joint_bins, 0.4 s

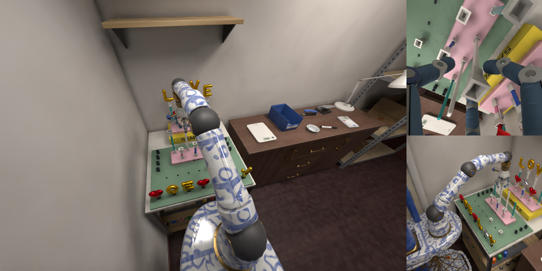R joints -11 48 -6 53 4 81 7, 643 89 270, -3 -1 -100, 100 0 -3, 41, tips 0 -37 146, 23 9 143, -22 9 143. Torso joints 586. Base. Head -14 45. Camera 19 131 813, 68 -17 -71, -24 -97 0

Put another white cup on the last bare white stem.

128 118 128 118 127 147 128 99 128 129 128 128 129 129 127 130 129 128 128 128 128 128 128
